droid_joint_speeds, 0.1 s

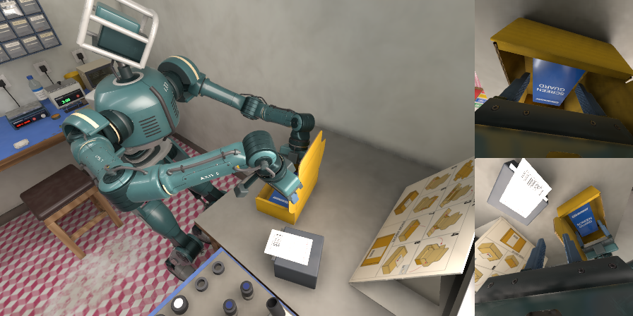R joints 96 23 -83 59 100 -82 -29, 625 -107 206, 16 34 -93, -91 42 0, 35. L joints 58 18 -44 68 68 -93 -58, 567 90 45, -1 -41 -91, 100 -4 0, 90. Torso joints 307. Base. Camera 784 -533 729, -44 62 -65, 87 48 -12

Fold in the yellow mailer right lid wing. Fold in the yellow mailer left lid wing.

[0.00, 0.00, 0.00, 0.00, 0.00, 0.00, 0.00, 0.68, 0.07, 0.00, 0.02, 0.04, 0.03, -0.09, 0.06, 0.13, 0.001, 0.000, 0.000, 0.00]
